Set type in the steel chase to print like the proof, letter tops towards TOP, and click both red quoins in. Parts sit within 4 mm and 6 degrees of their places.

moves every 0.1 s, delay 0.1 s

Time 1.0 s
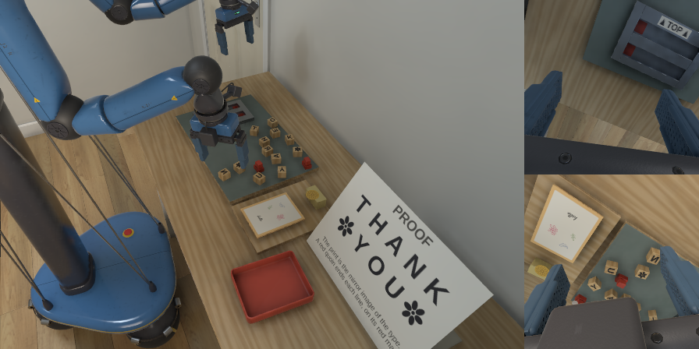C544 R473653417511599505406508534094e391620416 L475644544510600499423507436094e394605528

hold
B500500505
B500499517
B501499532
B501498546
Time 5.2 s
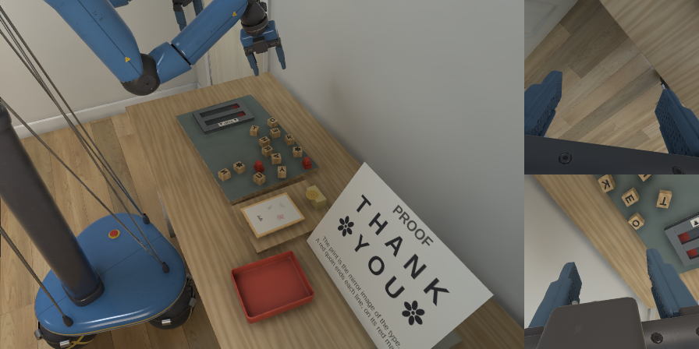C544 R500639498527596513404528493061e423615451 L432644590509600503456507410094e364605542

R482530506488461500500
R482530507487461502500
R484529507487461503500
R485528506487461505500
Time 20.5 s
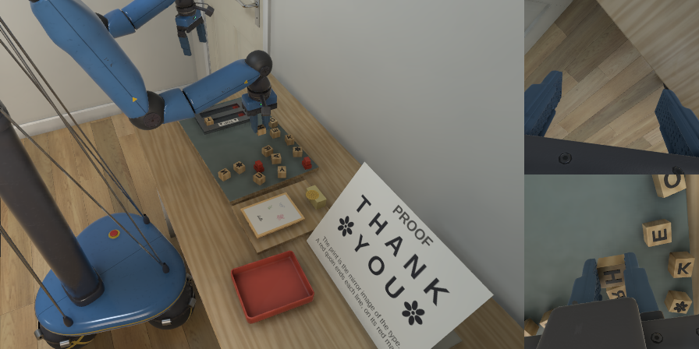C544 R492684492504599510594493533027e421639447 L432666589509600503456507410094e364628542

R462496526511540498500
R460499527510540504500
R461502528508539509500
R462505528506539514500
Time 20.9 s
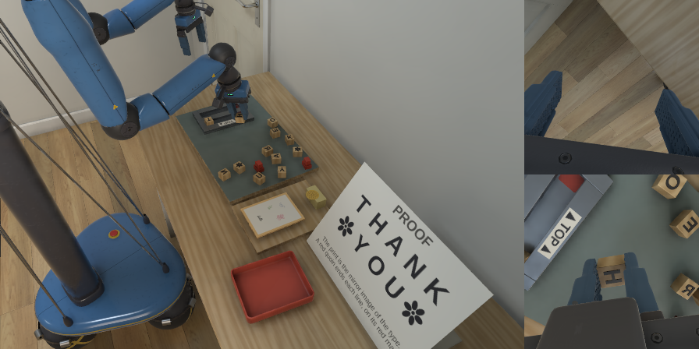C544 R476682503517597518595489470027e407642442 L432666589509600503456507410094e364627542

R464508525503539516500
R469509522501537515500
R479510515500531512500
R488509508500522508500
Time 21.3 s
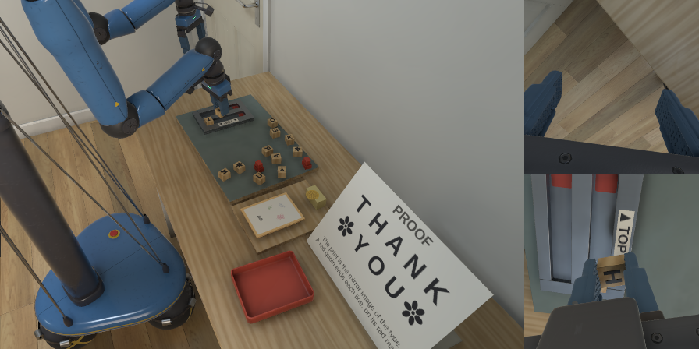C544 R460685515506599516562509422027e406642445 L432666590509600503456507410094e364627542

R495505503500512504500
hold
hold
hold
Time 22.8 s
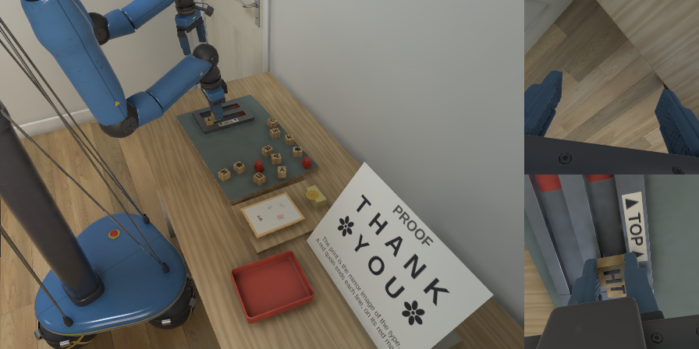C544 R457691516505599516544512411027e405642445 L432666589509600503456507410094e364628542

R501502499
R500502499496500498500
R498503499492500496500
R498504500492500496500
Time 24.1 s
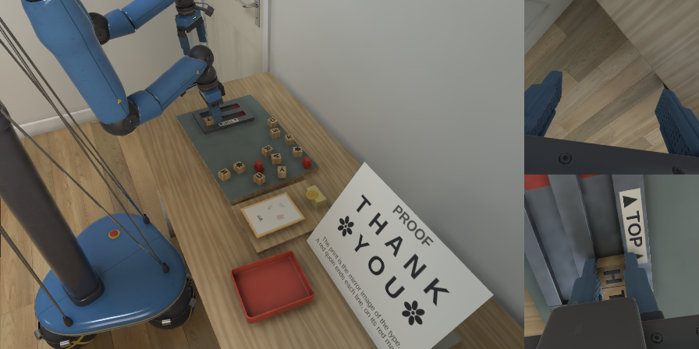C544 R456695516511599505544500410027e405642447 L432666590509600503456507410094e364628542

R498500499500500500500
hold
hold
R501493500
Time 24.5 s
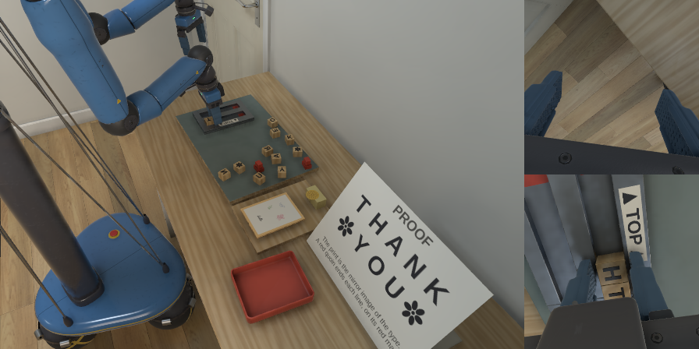C544 R456695516511599505544500410037e405642447 L432666589509600503456507410094e364628542

R501482500
R506477495503509500500
R516478484508526501500
R526483473511537501500
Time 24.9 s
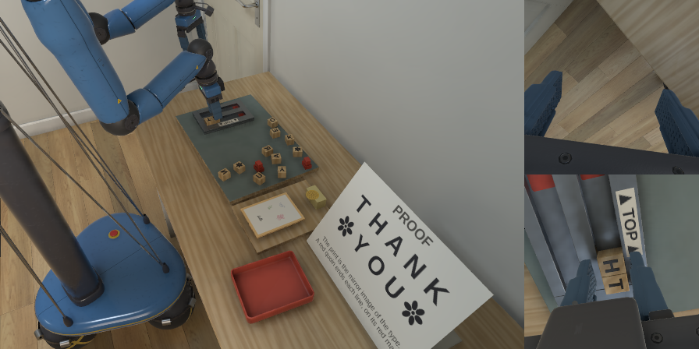C544 R457689515511599506539501408037e405642446 L432666590509600503456507410094e364627542

R534488466511538500500
R538493462510537500500
R540496461508536500500
R540497461506535501500
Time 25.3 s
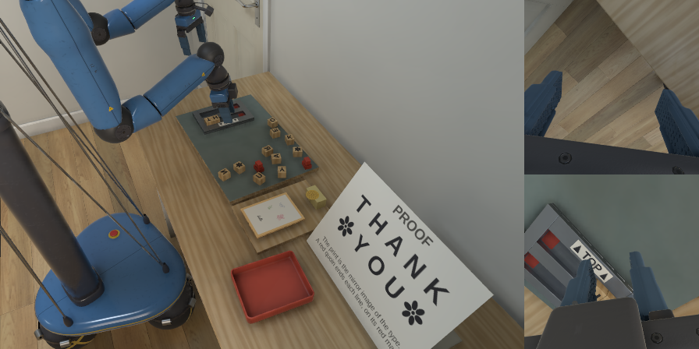C544 R471683501516597515483518403037e403643440 L432666589509600503456507410094e364628542

R540499462504534503500
R540501462503534506500
R540501462502534509500
R539503463501535513500
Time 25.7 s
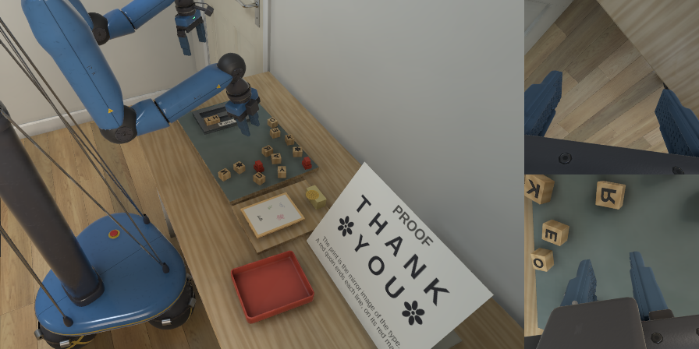C544 R489682483519597513435522427037e409642440 L432666590509600503456507410094e364628542

R536505465500536516500
R528506472500533514500
R517506483500526510500
R508504492500517505500
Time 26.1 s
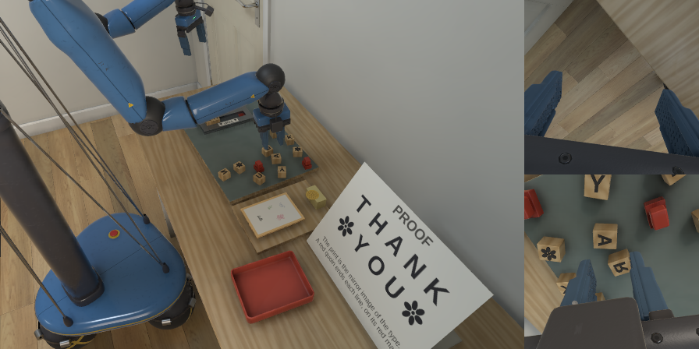C544 R505685468501600509403503477037e429637442 L433666589509600503456507410094e364628542

R502501497500507501500
hold
hold
hold
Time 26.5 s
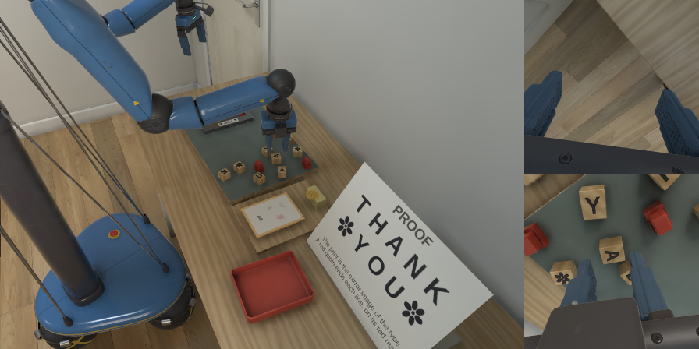C544 R506686466499600509401500487037e430636442 L432666589509600503456507410094e364628542

R500513502500500500500
R500525502
R499524501
R499517500500500500500
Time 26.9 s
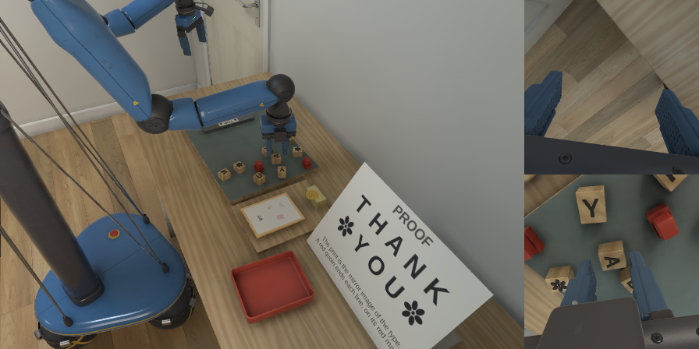C544 R506691467499600509401500487037e429637442 L432666589509600503456507410094e364628542

R499509500
R500502500
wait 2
R500499500500500500463
hold
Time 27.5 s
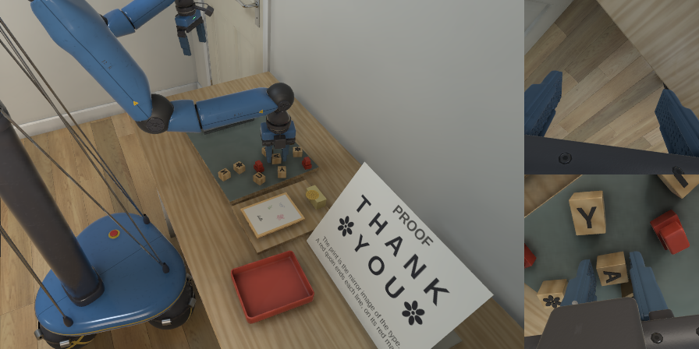C544 R506696467499600509401500487037e429637442 L432666589509600503456507410094e364627542

hold
hold
hold
hold
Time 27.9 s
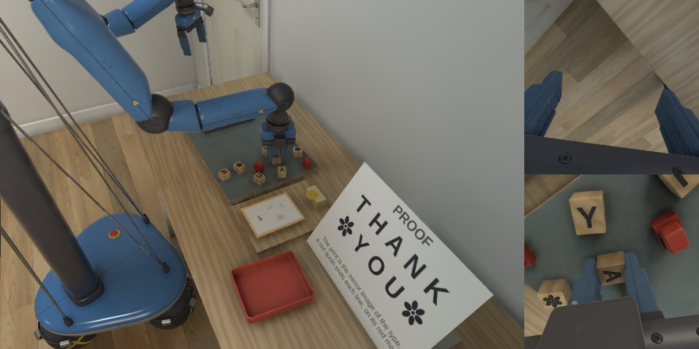C544 R506696467499600509401500487027e429637442 L432666589509600503456507410094e364628542

R500492500
R500477500
R495470505500491497500
R486474515500475492500
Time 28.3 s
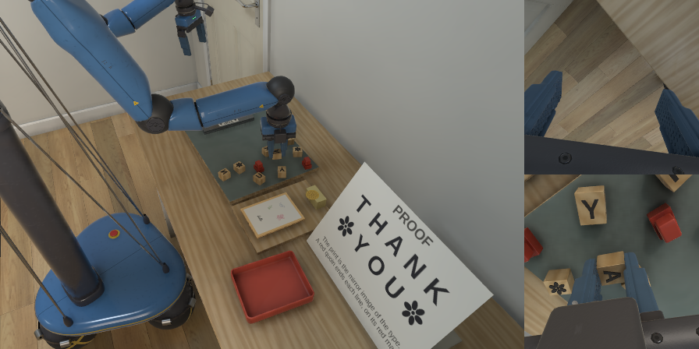C544 R506689467500600509401501485027e429637442 L432666589509600503456507410094e364628542

R477482526499464488500
R470488535499462486500
R466493539500463487500
R465497541499464490500
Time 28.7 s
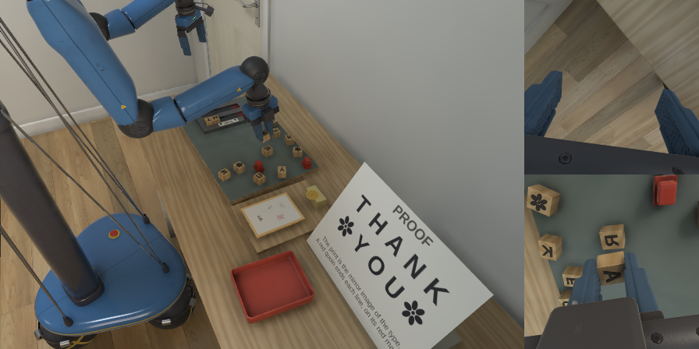C544 R495682480513599511424517437027e418640442 L432666590509600503456507410094e364627542

R465499541498465493500
R465501542498465497500
R465502542497465502500
R465504542495463506500
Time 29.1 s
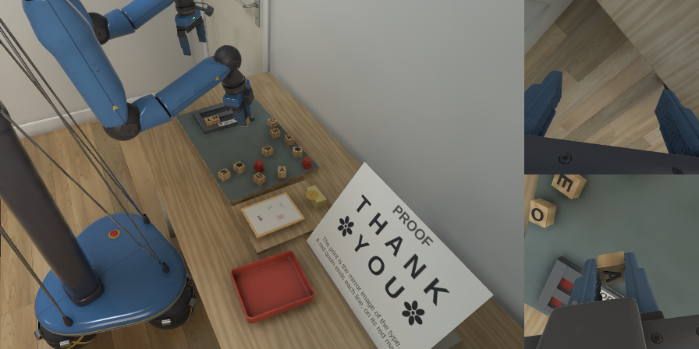C544 R479682498515598516470519407027e408642442 L432666589509600503456507410094e364627542

R467506541495462509500
R469508538495462512500
R475509529496466510500
R485509518498473507500
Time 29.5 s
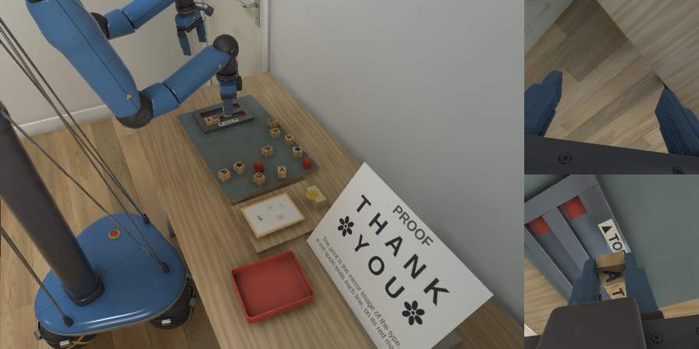C544 R465685516493599510524511404027e414640451 L432666590509600503456507410094e364628542

R493506508500483504500
R498502502500493501500
hold
hold
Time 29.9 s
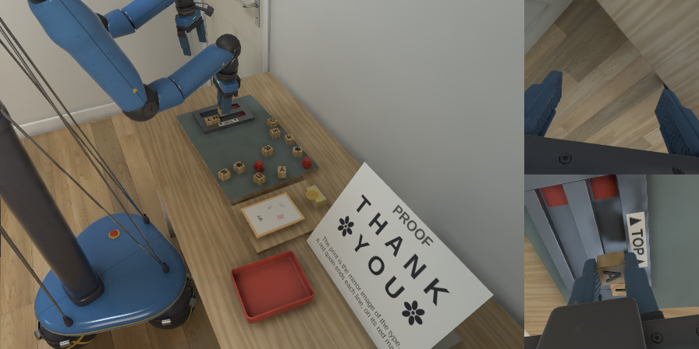C544 R462687519487599507544512411027e417638456 L432666589509600503456507410094e364628542

hold
R500506499501500498500
R499512499502500497500
R499512499
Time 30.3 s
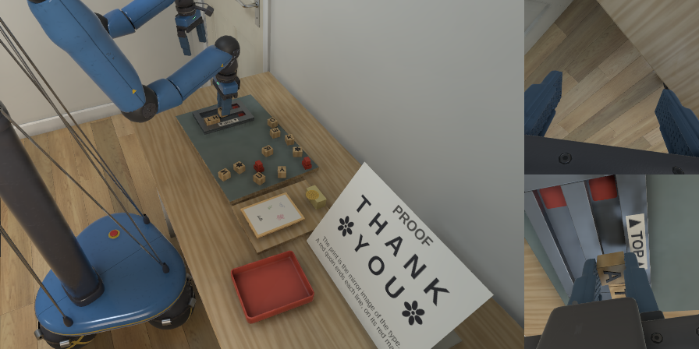C544 R462689519489599508544512411027e416638456 L432666590509600503456507410094e364627542

R500508499
R500504498
R500502498
R499502499496501498500
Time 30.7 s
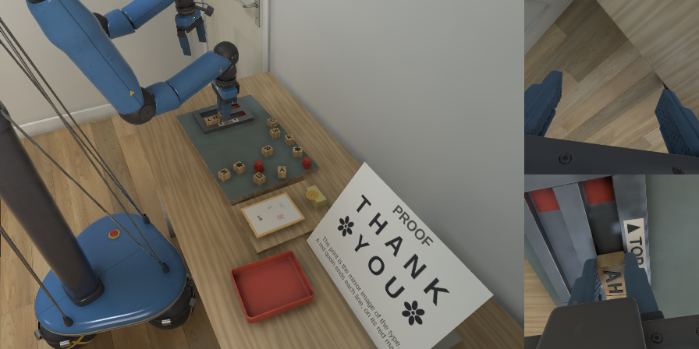C544 R462692519489599509544512411027e415639454 L432666589509600503456507410094e364627542

R499504500492501496500
R498505500493500496500
R498504500495500497500
R498502499
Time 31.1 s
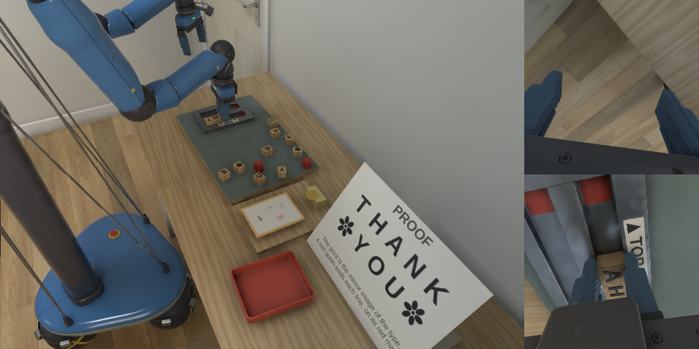C544 R461694519494600499544502410027e415638457 L432666590509600503456507410094e364628542

hold
R498500499
hold
hold
R500499500500500500500
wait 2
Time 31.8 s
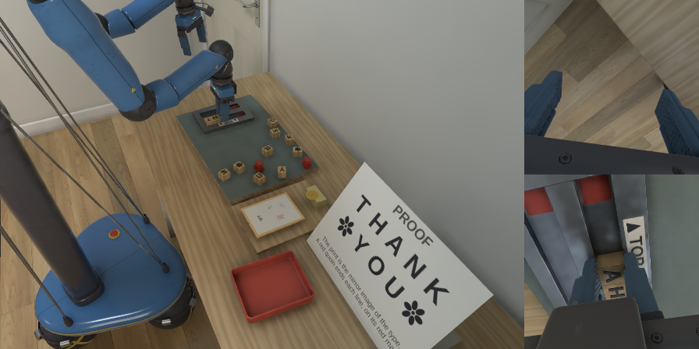C544 R461694519495600498544500410027e414638457 L432666590509600503456507410094e364628542

hold
R499500500500500500510
hold
hold
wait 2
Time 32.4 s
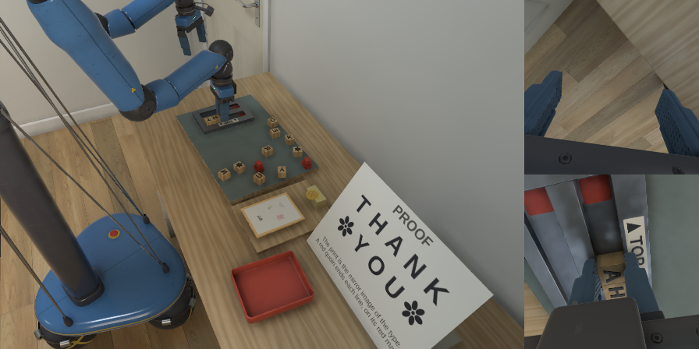C544 R461695519495600498544500410034e414638457 L432666589509600503456507410094e364627542

hold
R500495500
R500485499
R500478492501505498500
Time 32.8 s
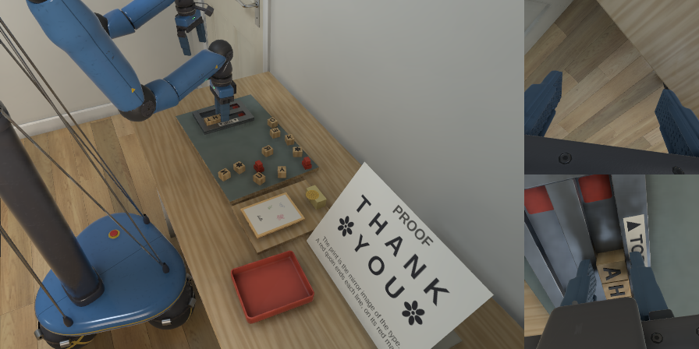C544 R461694519495600498544500410037e414638457 L432666590509600503456507410094e364628542

R502477474505520493500
R504481456508530489500
R505487446509531489500
R505492443508529491500
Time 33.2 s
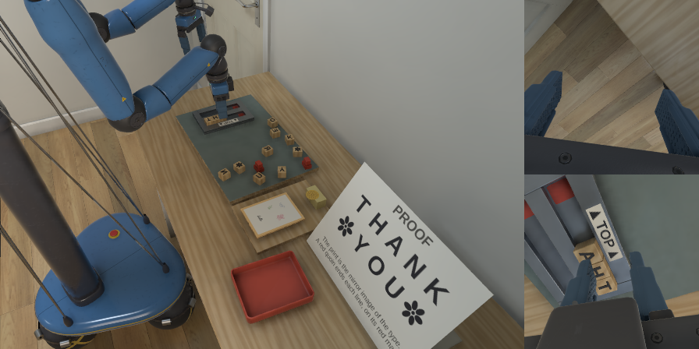C544 R462684508505600505519504402037e407642446 L432666590509600503456507410094e364628542

R506496441505528494500
R506498441502527496500
R506500440497528499500
R506502439493530500500
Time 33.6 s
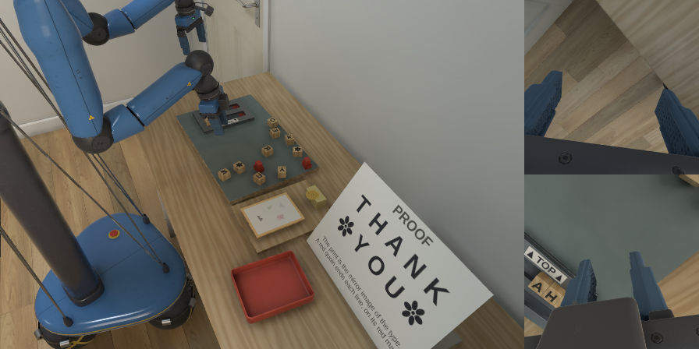C544 R464682482519598508477513403037e392643430 L432666589509600503456507410094e364627542

R506504438489533499500
R505506443488532499500
R504508459491527498500
R503508476494520497500
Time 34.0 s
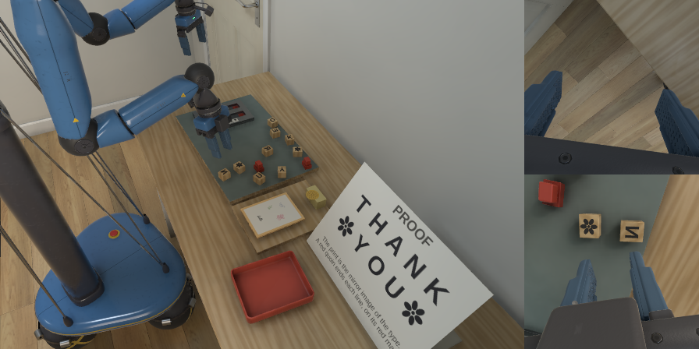C544 R467683456518597487435502424037e387643429 L432666589509600503456507410094e364627542

R501504490497510498500
hold
hold
R502513497
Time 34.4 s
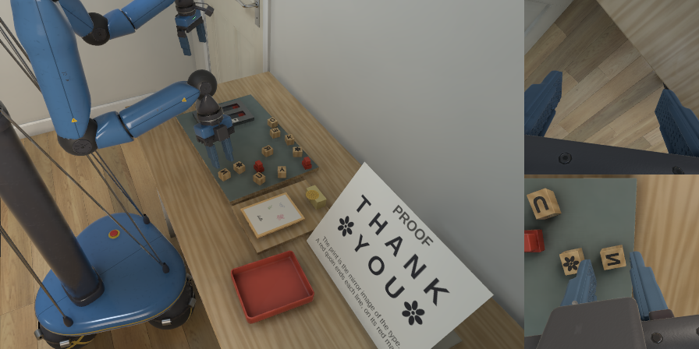C544 R467685450518596479422500437037e386643429 L432666590509600503456507410094e364628542

R504526495500499500500
R502525497
R500517500
R500508500
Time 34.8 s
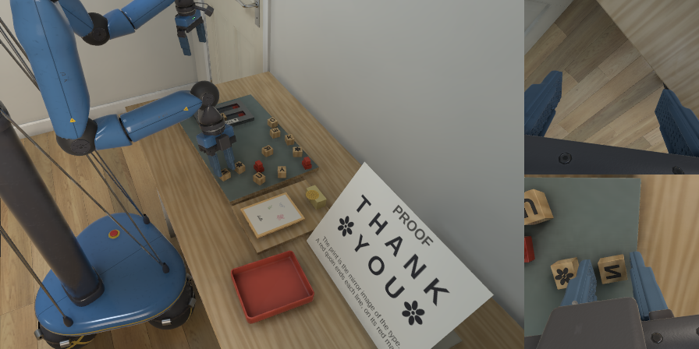C544 R468694449518596479423500436037e385643429 L432666589509600503456507410094e364628542

R500502500
hold
hold
R500500500500500500463
hold
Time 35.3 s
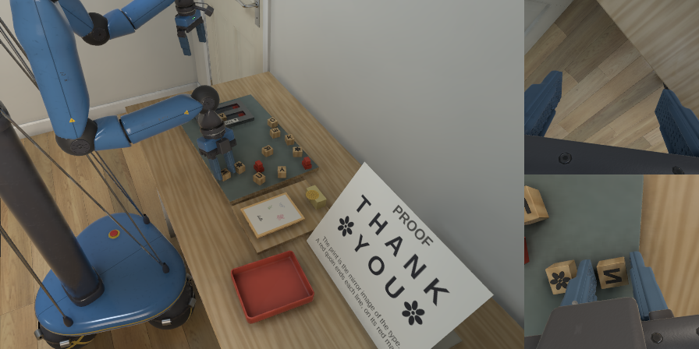C544 R468696449518596479423500436037e385643429 L432666589509600503456507410094e364628542

hold
R500499500
R500497500
R500484500
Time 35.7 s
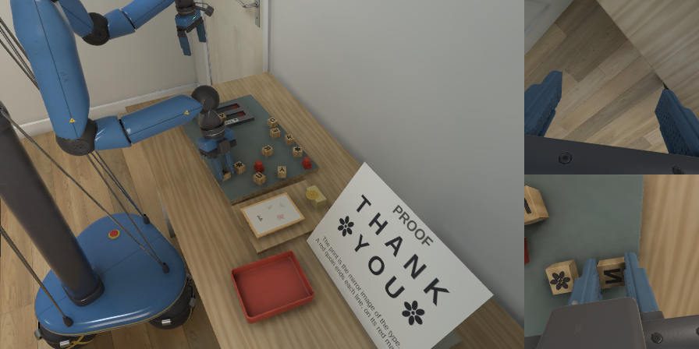C544 R469696449518596479423500436027e385643429 L432666589509600503456507410094e364628542

R500471503501497500500
R500470523506483500500
R499475546511469501500
R499484558511466500500
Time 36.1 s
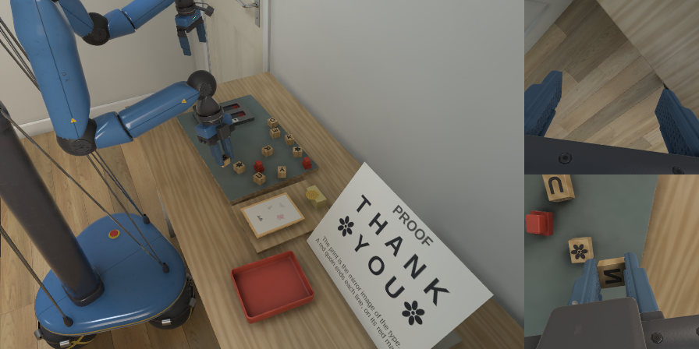C544 R469685456521597488436504423027e386643428 L432666589509600503456507410094e364627542

R500492563510469498500
R501497564508471498500
R500500564505473498500
R499502563502474498500
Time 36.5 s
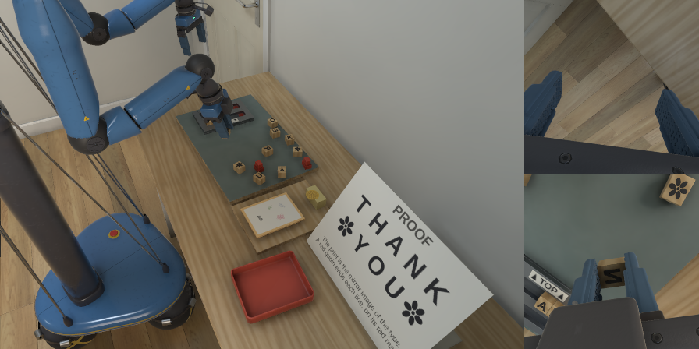C544 R469681484523597511478516404027e392643430 L432666589509600503456507410094e364628542

R499503563500473497500
R500506562499472497500
R500508559498472497500
R499510545499474496500
